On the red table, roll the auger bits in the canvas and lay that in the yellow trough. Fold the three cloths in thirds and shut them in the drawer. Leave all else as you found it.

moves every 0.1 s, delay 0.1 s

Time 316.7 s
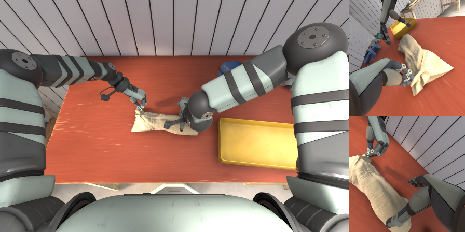C562 R508647328482598501496498600081t513481599i517594602m503597601r489598598e565553309 L461659343500597475400500500000t512452601i520460601m503462602r489458602e420564307 E500562

R506498498500498503500
Lm500496502
Lt497510503
R500500499 Lt497510502
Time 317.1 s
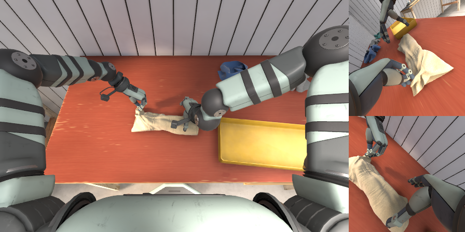C562 R510646328479598501494498600081t513481599i517594602m503597601r489598598e570554308 L461659343500597475400500500000t513453602i521460602m503462602r489458602e420564307 E500562

Lt496510503
Rt500503501i501498501m500499501r500498501 Lt496508503i501501500
R502499500500496500500t500506503i501491503m500495503r500494503 Lt496514505i502498501m499490503r500494501
R502500502500492500500t500509504i500488503m500492504r500491504 L501498499501500500500t495526506i503484503m499484503r499483501
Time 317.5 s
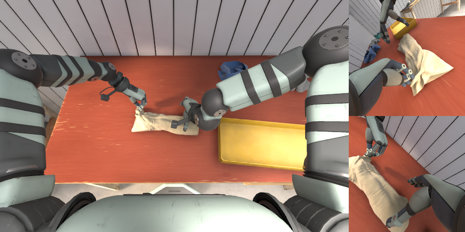C562 R510647328479598500492498600081t513483600i518590604m503596602r489596599e571554307 L461659343500597475400500500000t513454602i521461602m503461602r489457602e420564307 E500562

R504501503501487499500t500510504i500487501m500490503r500489503 L502497499t495535505i502473502m498475503r499475501
R505501504501483499500t500511503i500491500m500489502r500489502 L502496499501500500500i501475500m499476501r500481499
R505500505501481499500t500509502m500489501r500490501 L501496499501500500500t500517499i499484499m501483500r501489499
R505500505501480499500t500506501i500495499m500490500r500490500 L501496499i498493500m501492500r501496499
